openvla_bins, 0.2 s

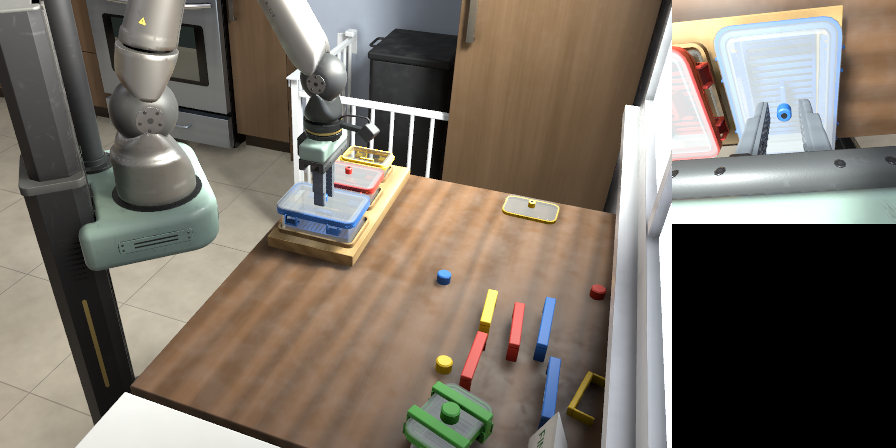R -22 -55 1160, -1 84 54, -38 50 -78, 28. Base. Camera 686, 1 -84 -55

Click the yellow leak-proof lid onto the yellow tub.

129 118 122 128 128 128 64 128 128 128
